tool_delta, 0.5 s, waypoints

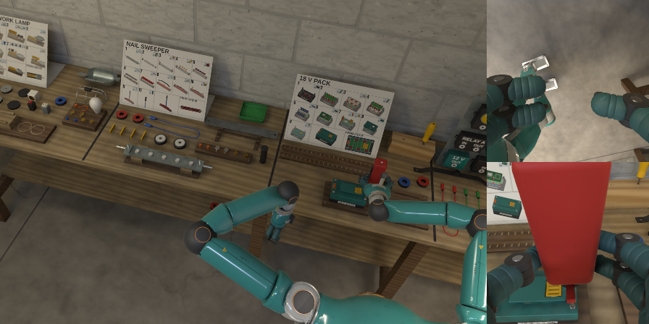R 563 1265 1024, 23 39 89, 97 -1 -25, 35, tips 0 -26 145, 12 26 146, -12 26 146. L 198 1314 806, 0 100 0, 56 0 83, 33, tips 0 26 129, 12 -24 131, -12 -24 131. Base. Camera 1485, 5 76 65, 100 -6 0

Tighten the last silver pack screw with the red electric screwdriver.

R491500504500500500485t500536483i500466485m500468487 L500500500500500500501t500500500i500500500m500500500
